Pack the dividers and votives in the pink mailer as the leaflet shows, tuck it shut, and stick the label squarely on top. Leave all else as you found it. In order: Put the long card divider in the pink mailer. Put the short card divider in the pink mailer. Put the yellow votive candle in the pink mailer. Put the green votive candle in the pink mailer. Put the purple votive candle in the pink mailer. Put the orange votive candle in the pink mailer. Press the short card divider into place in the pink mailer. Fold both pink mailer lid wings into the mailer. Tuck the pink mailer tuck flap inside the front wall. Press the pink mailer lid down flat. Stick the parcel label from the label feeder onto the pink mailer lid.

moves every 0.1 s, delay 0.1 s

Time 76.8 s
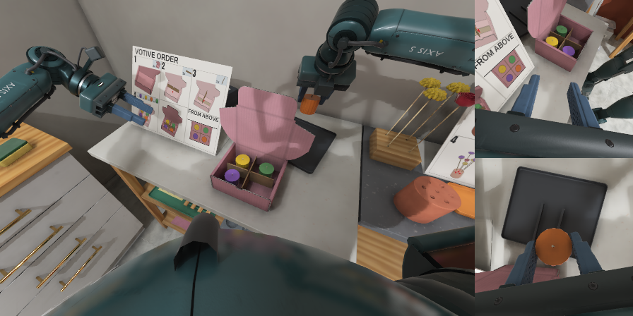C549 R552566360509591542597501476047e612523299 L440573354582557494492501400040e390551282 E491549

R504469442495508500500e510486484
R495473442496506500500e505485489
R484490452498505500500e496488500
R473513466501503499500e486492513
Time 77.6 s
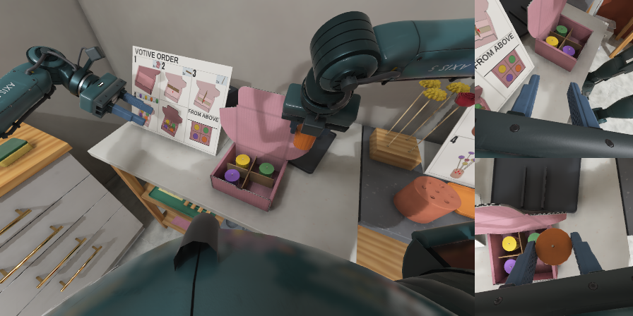C549 R533576328520588544592499461047e599518308 L440573354582557494492501400040e390551282 E491549

R461550492507504499500e443518536
R462549492507503498500e439522531
R468541493505503498500e445522521
R477529495504502499500
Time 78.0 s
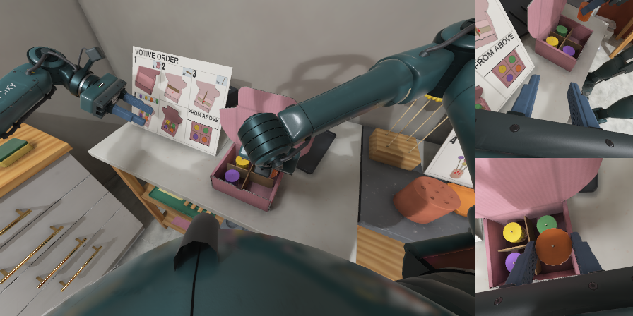C549 R519594326525583550590499457047e574527321 L440573354582557494492501400040e390551282 E491549

R488516497502501500500
R496505499
hold
hold
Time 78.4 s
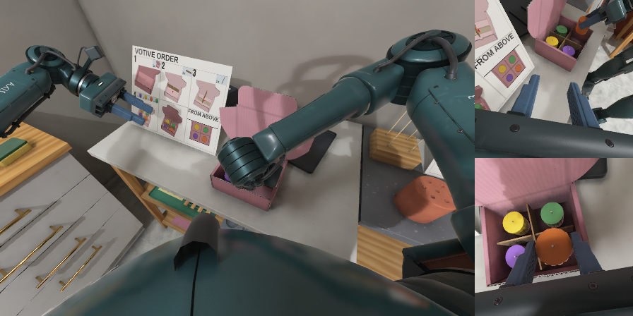C549 R516598325525582551590500456047e569530323 L440573354582557494492501400040e390551282 E491549

hold
R500501500
R500509500
R500518500
R499527500
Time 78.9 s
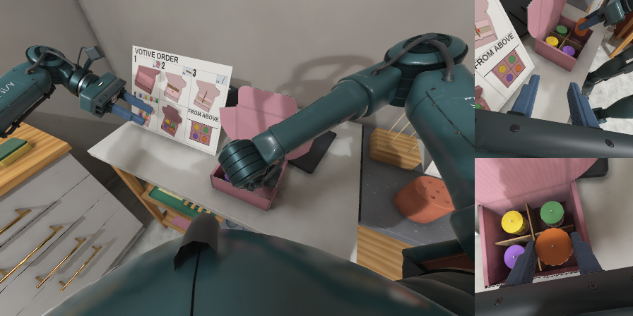C549 R516602325525582551590500456047e568532323 L440573354582557494492501400040e390551282 E491549

R499532500
R500531499
R500526499
R500517499e496508500
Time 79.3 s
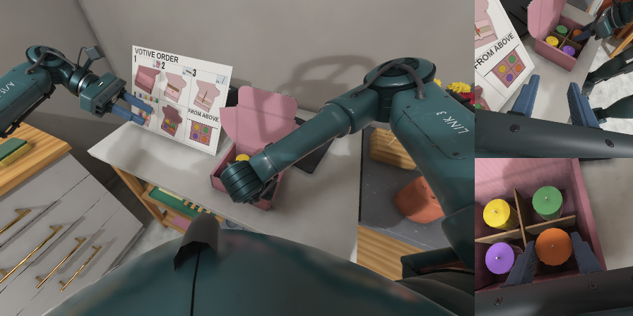C549 R516616325525582551590500456047e566540323 L440573354582557494492501400040e389551282 E491549

R500509500e497503500
R500504500e499501500
R500502500
hold
hold
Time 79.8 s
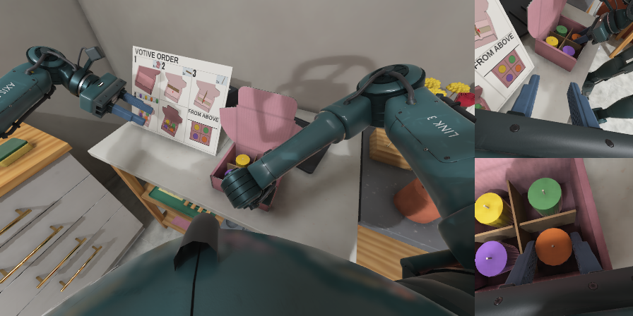C549 R516617325525582552590500456047e565541323 L440573354582557494492501400040e390551282 E491549

R500502500500500500510 L494497494
R500501500500500500505 L487492486
R500495500 L477485474
R500486500 L470481466500500501500
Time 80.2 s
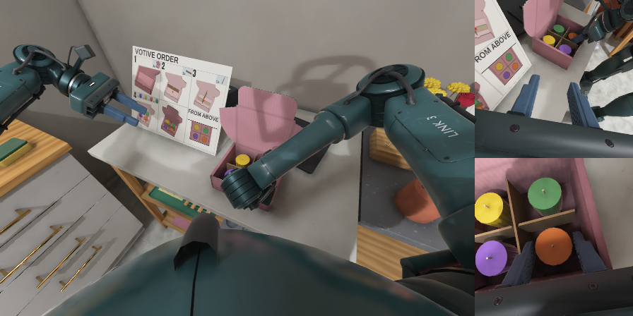C549 R516616325525582551590500456052e565541323 L433568345582558494492501400040e384550276 E491549

R499472501500499500500 L473483469
R498463503500496500489 L481487477
R494464508501488501500 L491494488499501500500
R489471514502480501500e516473496 L497498496
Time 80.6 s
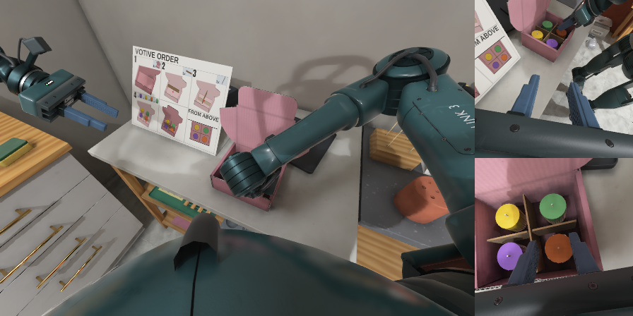C549 R514602327517582555595502468041e569532323 L426564337581558494492501400040e377548267 E491549

R484477519502473501500e521475494
R481479521502469502500e526479491 L500500501
R481481520502467502500e531484489
R482482518503468502500e530488488
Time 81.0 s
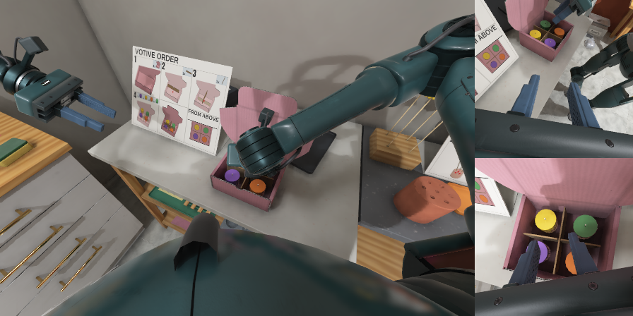C549 R507594335492580559600504508041e580523319 L426564337581558494492500400040e377548267 E491549

R486486514502475502500e523491489
R490490510501484501500
R495495505501492501500
hold
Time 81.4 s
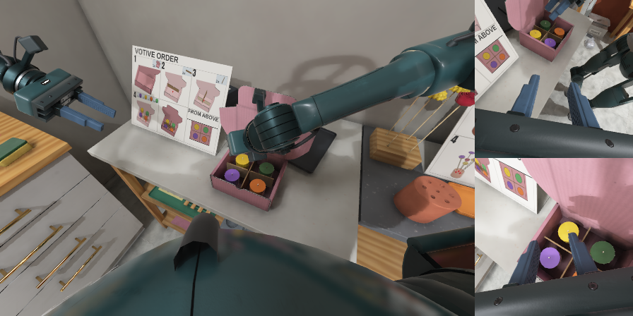C549 R502589340474578557594506534041e586520316 L426564337581558494492500400040e377548267 E491549

hold
hold
B500500499
B499502493
B497504482
